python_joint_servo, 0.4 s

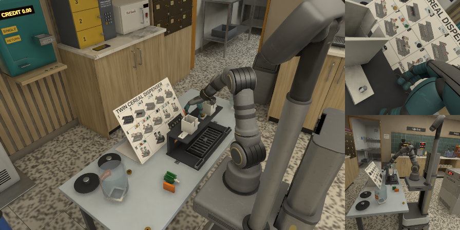R joints 29 17 -18 109 53 52 -100, 421 -215 158, 0 0 -100, 93 37 0, 48, tips 18 9 104, 20 69 106, 6 69 105. Torso joints 476. Base. Camera -108 693 887, 49 -66 -57, -81 -59 -1
arm.servo_j([0.508, 0.303, -0.309, 1.899, 0.917, 0.913, -1.745])
arm.gripper.move(0.048)
arm.move_thumb(0.018, 0.009, 0.104)
arm.move_index(0.020, 0.069, 0.106)
arm.move_middle(0.006, 0.069, 0.105)
torso.move(0.476)
base.move(0.000, 0.000, 0.000)

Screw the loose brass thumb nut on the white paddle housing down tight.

arm.servo_j([0.555, 0.347, -0.323, 1.841, 0.919, 0.963, -1.781])
arm.gripper.move(0.045)
arm.move_thumb(0.008, 0.011, 0.104)
arm.move_index(0.020, 0.070, 0.106)
